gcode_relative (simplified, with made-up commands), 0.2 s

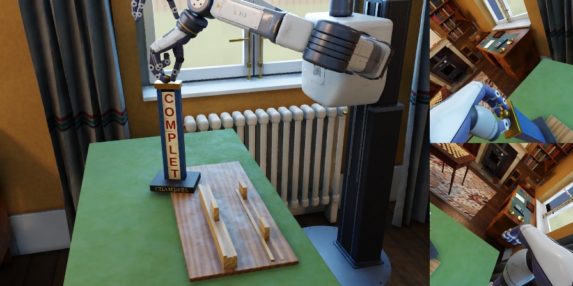R 625 -44 469, 0 0 -100, 100 0 0, 96, tips 15 -12 123, 21 106 124, 4 106 125, -13 107 122, -28 104 102. L 627 169 337, 3 -8 -100, -95 32 -5, 9, tips 15 -34 124, 25 -60 126, 6 -56 125, -10 -43 56, -22 -42 51. Camera 730 1266 607, -18 -90 -39, -98 21 -3

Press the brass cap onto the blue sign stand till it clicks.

T2 G91 G1 X0.0 Y-0.7 Z-4.1 A2.7 B-1.3 C0.0 S0.0
